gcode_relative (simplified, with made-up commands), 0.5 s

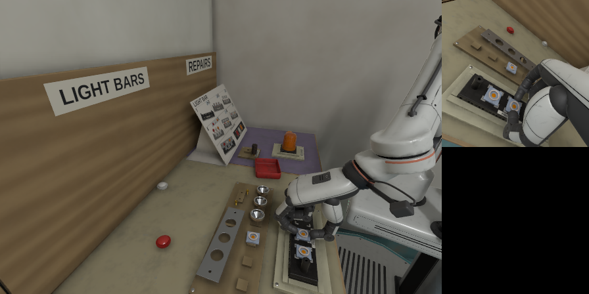R 279 428 32, -1 0 -100, 97 22 -1, 13, tips 24 41 155, 25 88 157, 9 64 92, -14 60 82, -31 59 74. Base. Camera 239 851 471, 50 -74 -45, -83 -56 0

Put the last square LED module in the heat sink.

G91 G1 X0.0 Y0.0 Z0.0 A0.0 B0.0 C0.0 S20.6
M100 (thumb) -0.5 -6.0 0.6
M100 (index) -1.3 9.2 0.8
M100 (middle) 0.0 -1.1 6.5
M100 (ring) 0.4 -2.1 4.9
M100 (little) 0.5 -2.5 3.5
